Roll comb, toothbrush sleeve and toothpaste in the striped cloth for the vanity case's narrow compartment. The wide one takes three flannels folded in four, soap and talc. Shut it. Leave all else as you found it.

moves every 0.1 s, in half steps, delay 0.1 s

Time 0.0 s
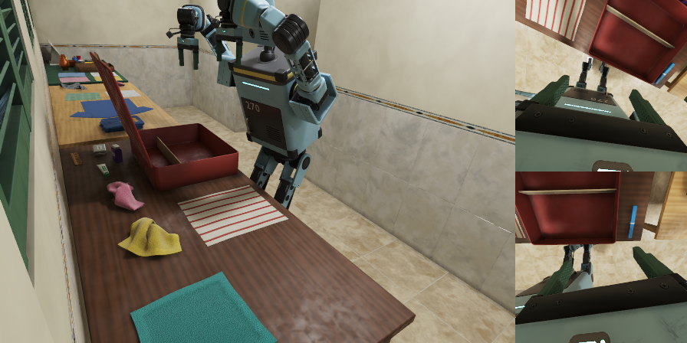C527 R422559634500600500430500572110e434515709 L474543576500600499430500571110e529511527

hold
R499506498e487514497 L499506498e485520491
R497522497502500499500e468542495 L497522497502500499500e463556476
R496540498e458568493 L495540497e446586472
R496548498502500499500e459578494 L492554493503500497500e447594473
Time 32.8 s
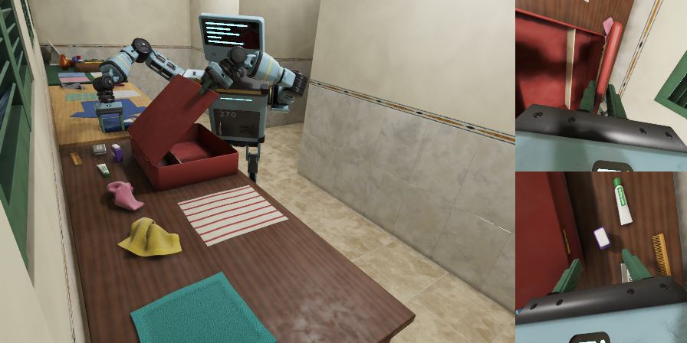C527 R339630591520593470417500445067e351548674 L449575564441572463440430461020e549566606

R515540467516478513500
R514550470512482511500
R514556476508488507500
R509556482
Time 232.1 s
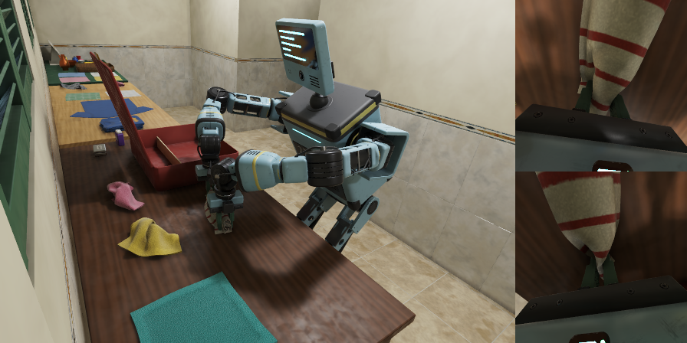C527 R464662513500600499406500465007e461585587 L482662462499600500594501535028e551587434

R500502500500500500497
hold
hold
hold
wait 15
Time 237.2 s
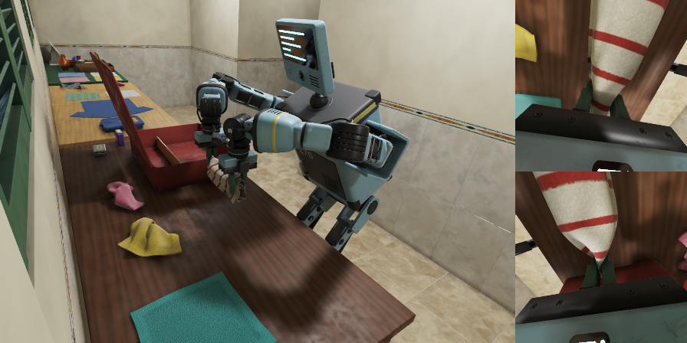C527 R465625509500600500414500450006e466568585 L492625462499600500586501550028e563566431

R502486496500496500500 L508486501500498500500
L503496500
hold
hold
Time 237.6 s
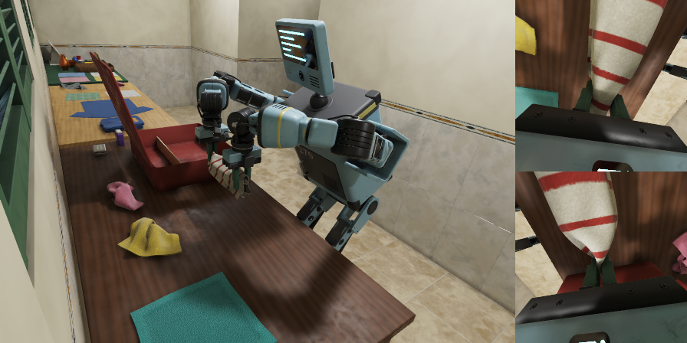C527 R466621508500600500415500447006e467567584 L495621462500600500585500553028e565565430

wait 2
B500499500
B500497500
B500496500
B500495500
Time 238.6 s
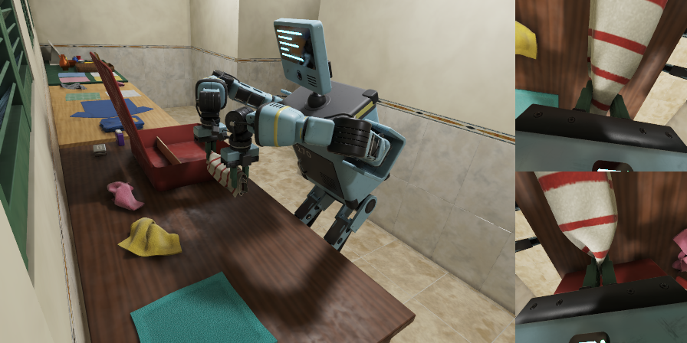C527 R464621511500600500415500447006e465567587 L492621465500600500585500553028e563565433

B500491500
B500491500
B500490500
B501489500
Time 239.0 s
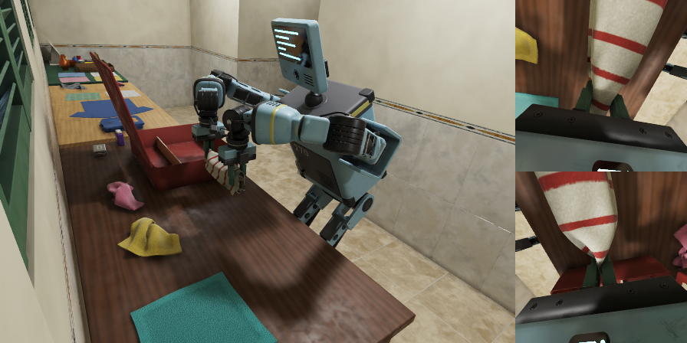C527 R462621514500600500415500447006e463567590 L490621468500600500585500553028e561565436

B501489500
B500490500
B500490500
B501490500
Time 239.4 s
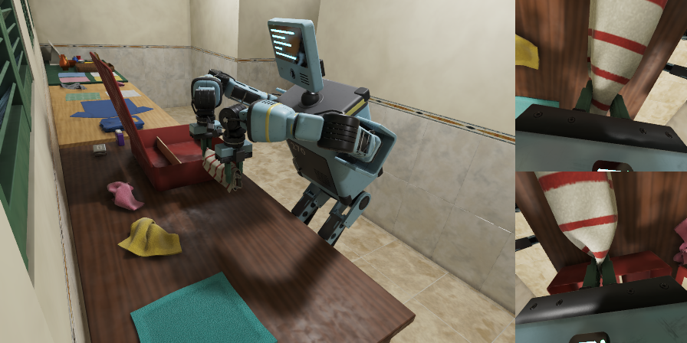C527 R459621518500600500415500447006e460567594 L487621472500600500585500553028e558565440

B501491500
B500492500
B500492500
L503498500 B500493500
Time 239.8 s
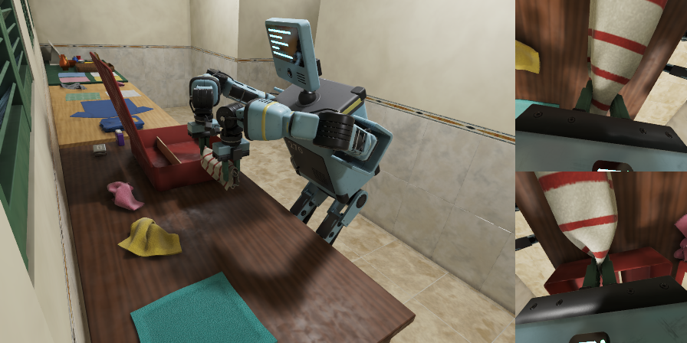C527 R456621521500600500415500447006e458567598 L485622475500600500585500553028e556565443

B500494500
B500495500
B500496500
hold
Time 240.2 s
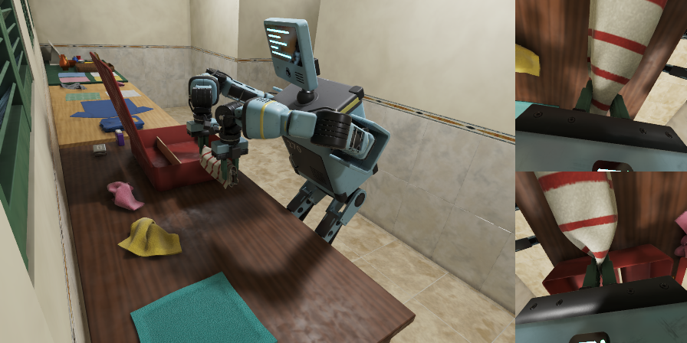C527 R455621523500600500415500447006e456567600 L484621478500600500585500553028e555565445

B500499500
hold
B501498500
B501497500
B500496500
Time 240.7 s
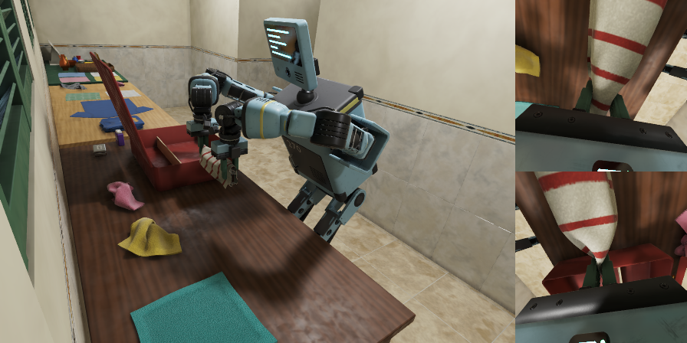C527 R455621524500600500415500447006e456567601 L484621478500600500585500553028e554565446

B500495500
B500494500
B500493500
B500492500
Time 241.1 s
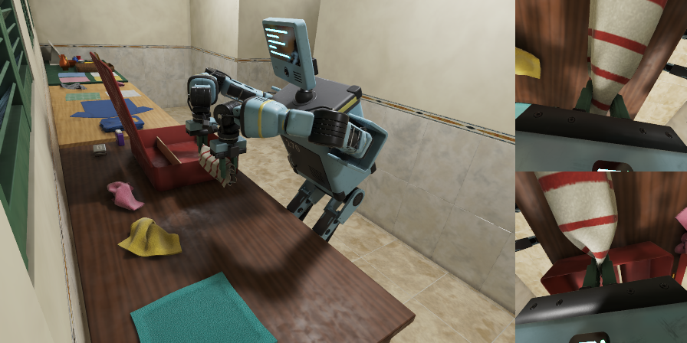C527 R454621526500600500415500447006e454567602 L482621480500600500585500553028e553565448

B500492501
B501491501
B501490500
B500490499
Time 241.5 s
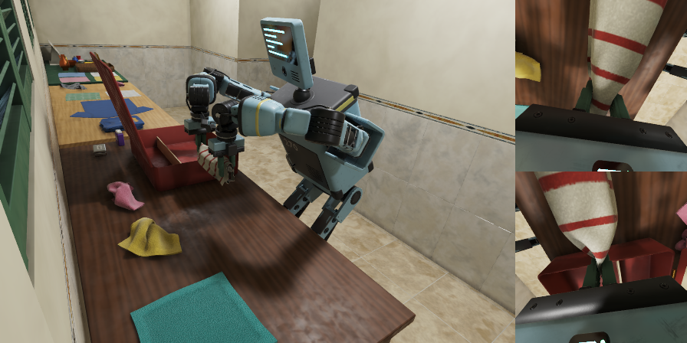C527 R452621528500600500415500447006e452567605 L481621483500600500585500553028e551565451

B500490500
B500490500
B501489500
B501490500
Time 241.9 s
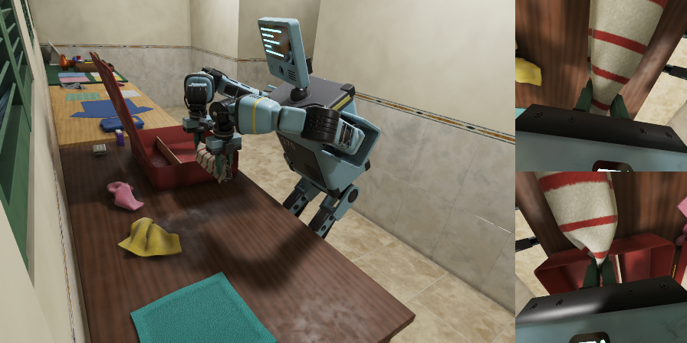C527 R449621532500600500415500447006e450567609 L478621486500600500585500553028e548565455

B500490500
B500491500
B500491500
B500492500
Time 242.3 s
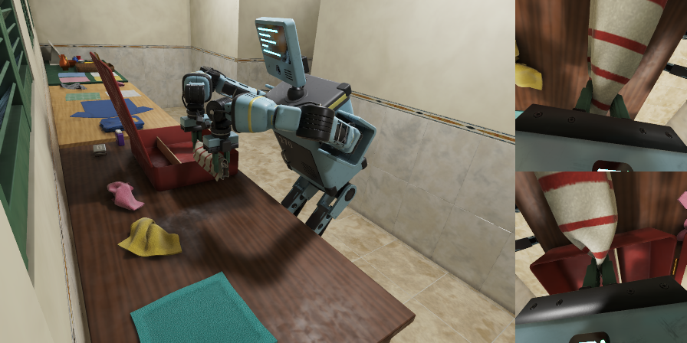C527 R447621536500600500415500447006e447567612 L475621490500600500585500553028e546565458

B501493500
B501494500
B500495500
B500497500
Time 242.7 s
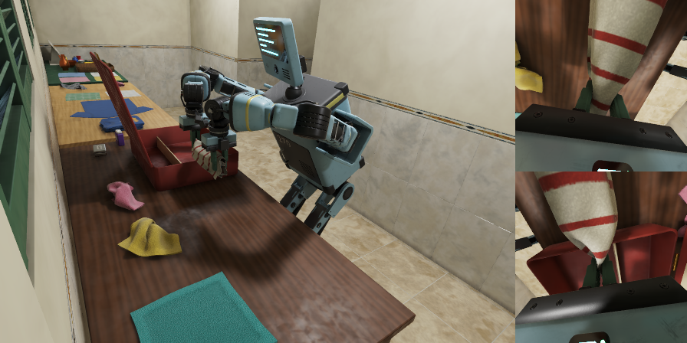C527 R445621538500600500415500447006e445567615 L473621493500600500585500553028e544565461

B500498500
hold
hold
B500499500
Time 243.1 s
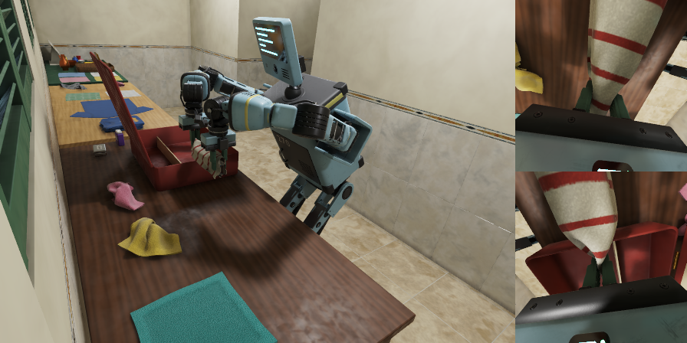C527 R444621539500600500415500447006e445567616 L473621493500600500585500553028e544565462

B500497500
B500496500
B500495500
B500494500
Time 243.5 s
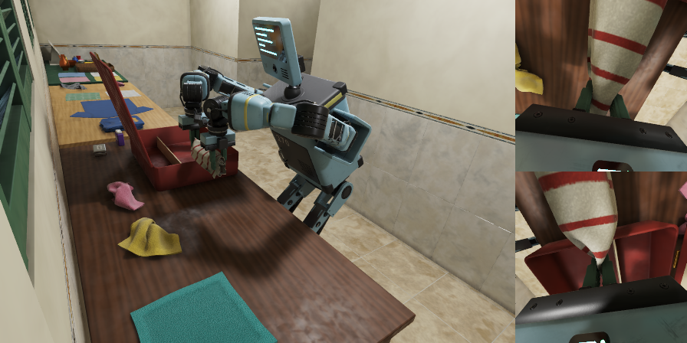C527 R444621540500600500415500447006e444567617 L472621495500600500585500553028e543565462

B501493500
B501492500
B500491500
B500490500
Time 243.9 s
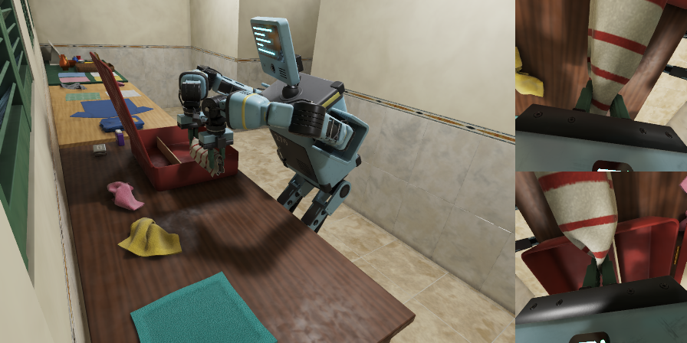C527 R442621543500600500415500447006e443567619 L470621497500600500585500553028e541565465

B500490500
B501490501
B501490501
B500490500
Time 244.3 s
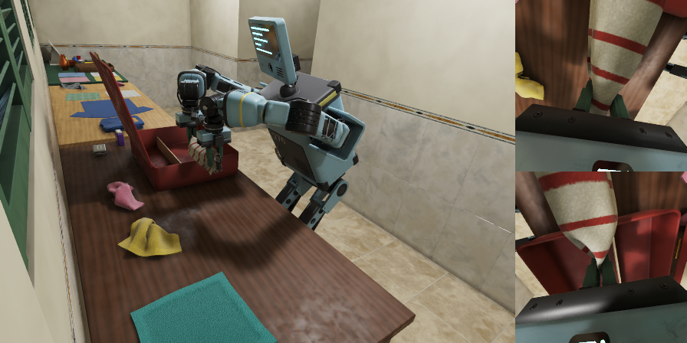C527 R439621546500600500415500447006e440567623 L468621501500600500585500553028e539565468

B500490499
B500490500
B501490500
B501491500
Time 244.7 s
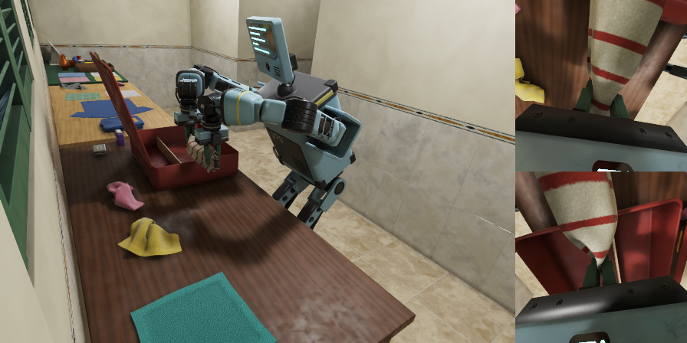C527 R437621550500600500415500447006e438567626 L466621504500600500585500553028e537565472

B500491500
R500500500 B500492500
B500493500
B500494500
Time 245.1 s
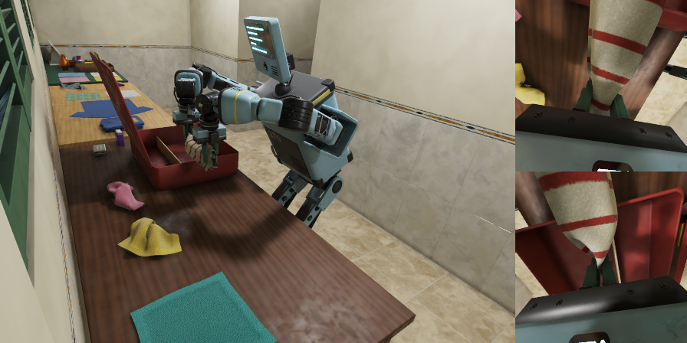C527 R435621553500600500415500447006e435567630 L463621508500600500585500553028e534565475

B500495500
B500497500
B500498500
hold
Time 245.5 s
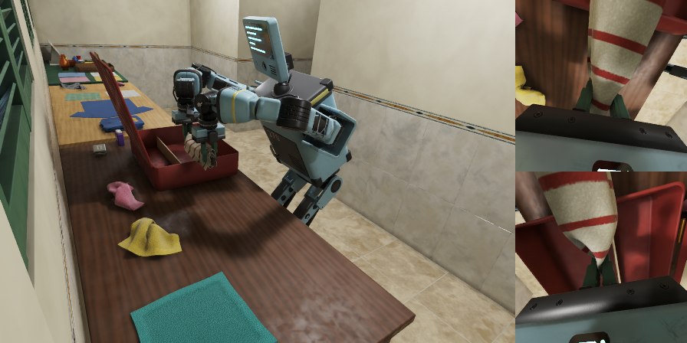C527 R434621555500600500415500447006e434567631 L462621509500600500585500553028e533565477

hold
B500499500
B501497500
B501496500
B500495500
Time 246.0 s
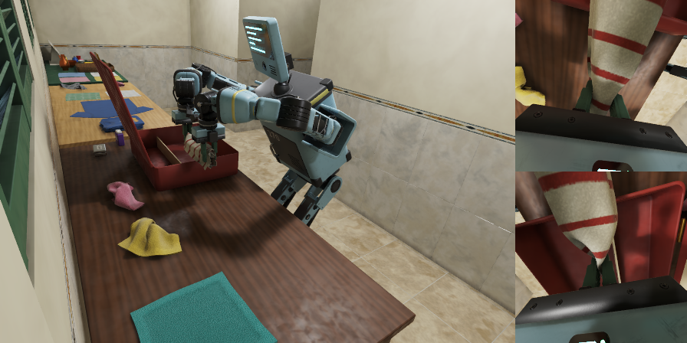C527 R433621555500600500415500447006e434567632 L462621509500600500585500553028e533565478

B500493500
B500492500
B500492500
B500492500
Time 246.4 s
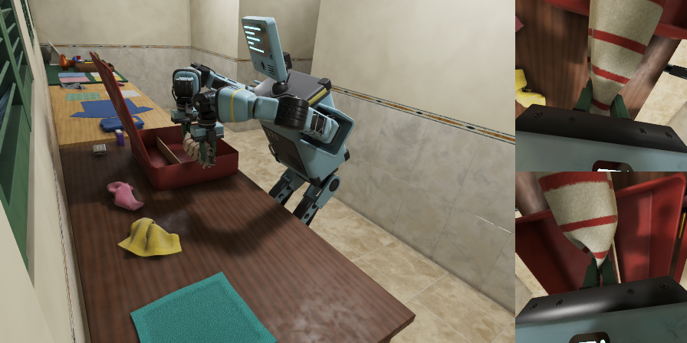C527 R432621558500600500415500447006e432567634 L461621512500600500585500553028e531565480

B501491500
B501490500
B500489500
B500489500
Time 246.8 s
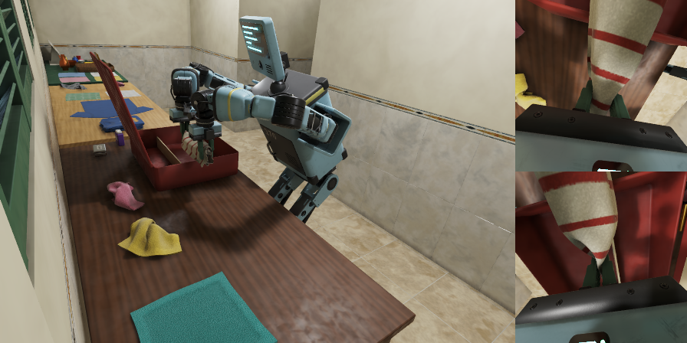C527 R429621561500600500415500447006e430567637 L458621515500600500585500553028e529565483

B500490500
B501490501
B501490501
B500490500
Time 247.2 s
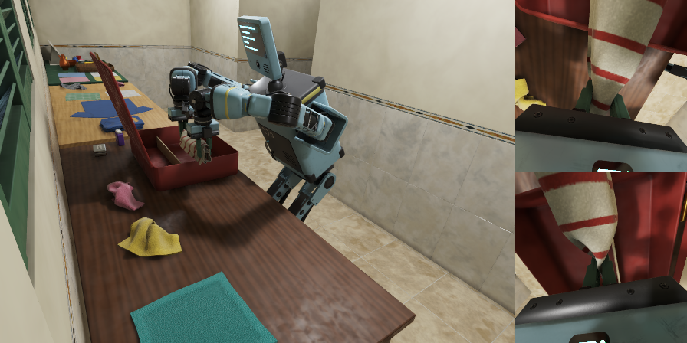C527 R427621565500600500415500447006e427567641 L456621519500600500585500553028e526565487

B500491499
B500492500
B500493500
B501494500
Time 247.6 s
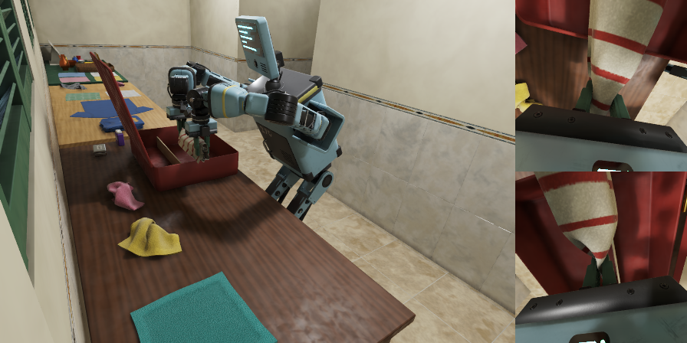C527 R425621568500600500415500447006e425567645 L453621522500600500585500553028e524565490

B501494500
B500495500
B500497500
B500498500
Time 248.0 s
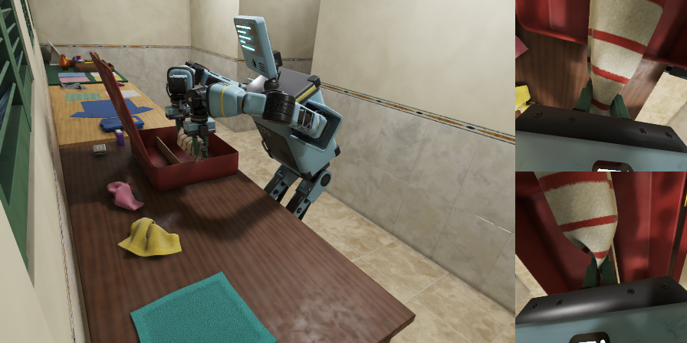C527 R423621570500600500415500447006e424567647 L452621524500600500585500553028e523565493

hold
hold
B500499500
B500497500
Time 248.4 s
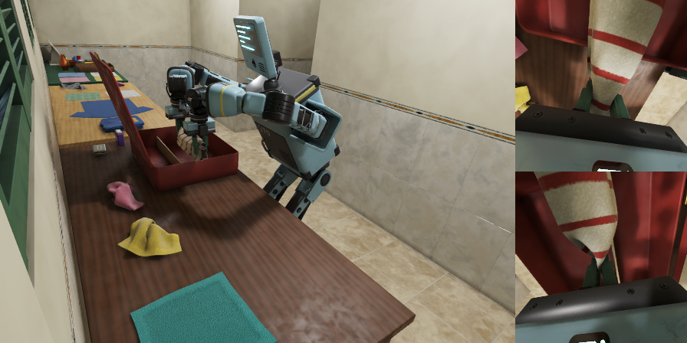C527 R423621570500600500415500447006e423567647 L452621525500600500585500553028e522565493

B500495500
B500494500
B500494500
B501493500
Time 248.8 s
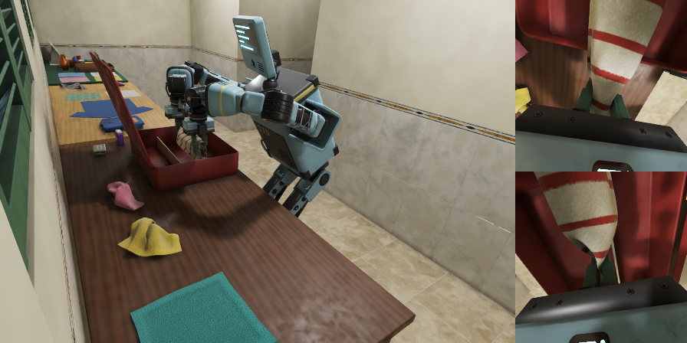C527 R422621572500600500415500447006e422567649 L450621527500600500585500553028e521565494

B501492500
B500491500
B500490500
B500490500
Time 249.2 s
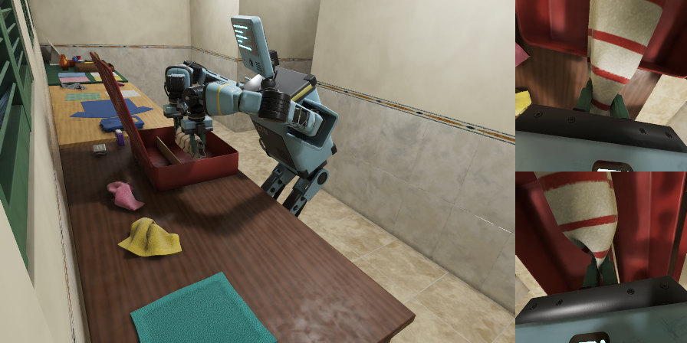C527 R419621575500600500415500447006e420567651 L448621529500600500585500553028e519565497

B501490500
B501490500
B500489500
B500489500
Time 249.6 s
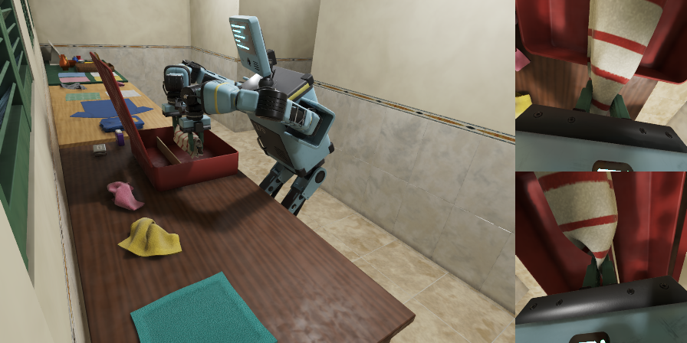C527 R417621579500600500415500447006e418567655 L446621533500600500585500553028e517565501

B500490500
B501491500
B501491500
B500492501
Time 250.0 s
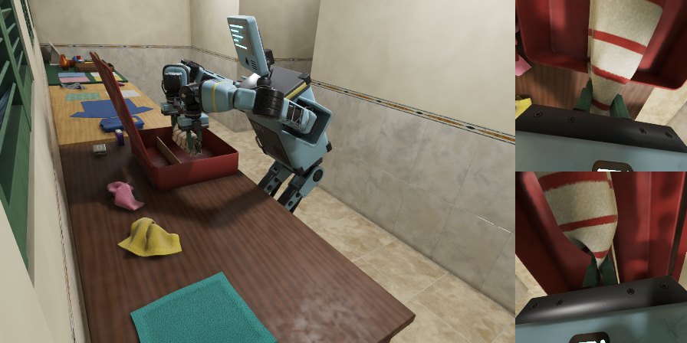C527 R414621582500600500415500447006e415567659 L443621537500600500585500553028e514565505

B500492500
B500493500
B500495500
B500496500
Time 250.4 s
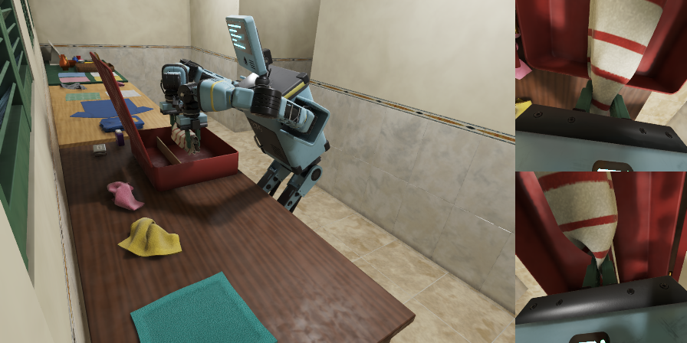C527 R413621585500600500416500446006e413567662 L442621539500600500585500553028e512565507

B500497500
B500498500
hold
B500499500
